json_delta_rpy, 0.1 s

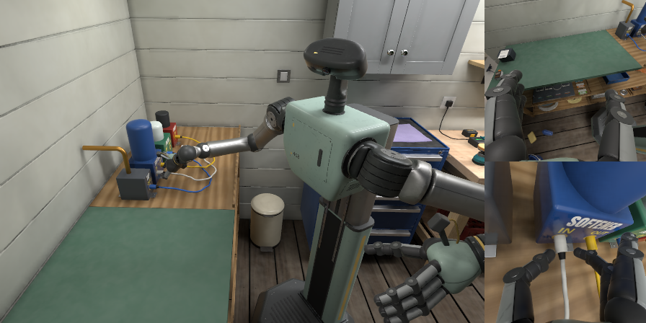R 487 -624 69, 35 -68 -65, -49 -72 49, 28, tips 0 -25 144, 23 89 140, 0 21 145, -23 86 141. L 322 441 399, 70 -51 -50, -64 -75 -14, 126, tips 0 76 145, 23 -74 147, 0 -74 147, -23 -74 147. Base. Camera 704 629 840, -40 -76 -51, -89 46 1

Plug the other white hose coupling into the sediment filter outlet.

{"right": {"position": {"x": -15.9, "y": -10.1, "z": 9.6}, "rotation": {"roll": 1.0, "pitch": -1.0, "yaw": -2.1}, "grip": 0.34, "thumb": {"thumb_x": 0.0, "thumb_y": 1.3, "thumb_z": 0.3}, "index": {"index_x": 0.0, "index_y": 2.3, "index_z": -2.2}, "ring": {"ring_x": 0.0, "ring_y": 2.7, "ring_z": -1.7}}, "left": {"position": {"x": -0.4, "y": 0.4, "z": 0.0}}}
